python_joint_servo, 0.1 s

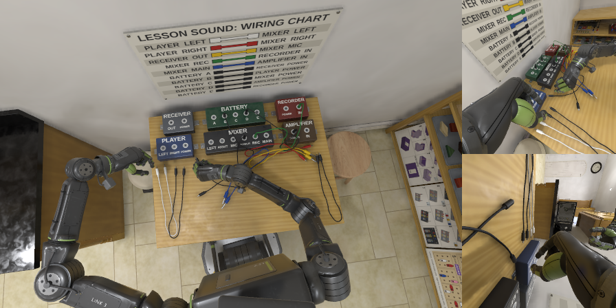R joints 27 14 -44 101 44 -48 -77, 499 69 903, 75 24 -62, -26 96 6, 6, tips 15 32 125, 15 62 126, 7 44 74, -10 40 66, -21 39 60. L joints 95 58 -94 81 130 -69 -25, 496 240 1072, -33 -26 -91, -63 77 1, 6, tips 15 -32 124, 15 -62 126, 6 -43 74, -10 -40 66, -22 -39 60. Torso joints 464. Base. Camera 283 -8 1965, 21 -5 -98, -26 -96 0
right.servo_j([0.467, 0.244, -0.767, 1.754, 0.769, -0.837, -1.351])
right.gripper.move(0.006)
right.move_thumb(0.015, 0.032, 0.125)
right.move_index(0.015, 0.062, 0.126)
right.move_middle(0.007, 0.044, 0.074)
right.move_ring(-0.010, 0.040, 0.066)
right.move_little(-0.021, 0.039, 0.060)
left.servo_j([1.666, 1.005, -1.638, 1.416, 2.276, -1.204, -0.444])
left.gripper.move(0.006)
left.move_thumb(0.015, -0.032, 0.124)
left.move_index(0.015, -0.062, 0.126)
left.move_middle(0.006, -0.043, 0.074)
left.move_ring(-0.010, -0.040, 0.066)
left.move_little(-0.022, -0.039, 0.060)
torso.move(0.464)
base.move(0.000, 0.000, 0.000)

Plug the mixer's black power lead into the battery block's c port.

right.servo_j([0.452, 0.243, -0.780, 1.725, 0.773, -0.800, -1.374])
left.move_little(-0.022, -0.039, 0.059)
